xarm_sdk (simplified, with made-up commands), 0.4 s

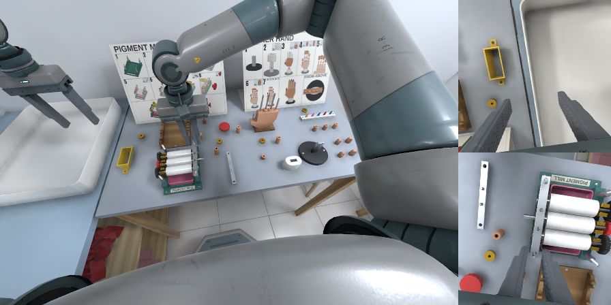R 488 48 82, 0 0 -100, 2 100 0, 24. L 583 399 147, 1 0 -100, 2 100 0, 80. Camera 127 -11 500, 56 -11 -82, -19 -98 0
right.set_servo_cartesian([488.1, 47.6, 82.5, 179.9, 0.0, 178.8])
right.set_gripper_position(159)
left.set_servo_cartesian([582.7, 399.0, 147.2, -179.8, 0.3, 178.8])
left.set_gripper_position(530)

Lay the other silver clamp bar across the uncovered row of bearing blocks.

right.set_servo_cartesian([471.7, -20.4, 100.5, 179.8, 0.0, 178.7])
right.set_gripper_position(139)
left.set_servo_cartesian([582.5, 399.1, 147.3, -179.8, 0.3, 178.8])
